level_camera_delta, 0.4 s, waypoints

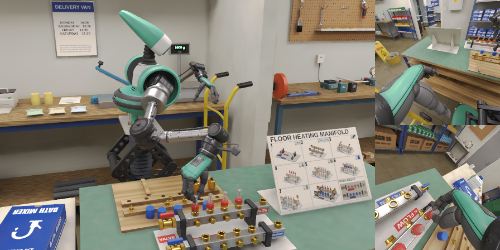R 32 576 999, 0 100 -1, -80 -1 -60, 6, tips 14 36 124, 24 58 125, 6 57 124, -10 42 56, -22 42 51. L 97 461 1846, -25 84 -47, -86 3 52, 96, tips 15 12 123, 21 -106 124, 4 -106 125, -13 -107 122, -28 -104 102. Base. Camera 724, 0 31 95, 100 -1 0

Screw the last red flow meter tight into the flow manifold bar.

R499500499501452501504t500498500i500503500m500502500r500500500l501500500 L500500500 B500500500
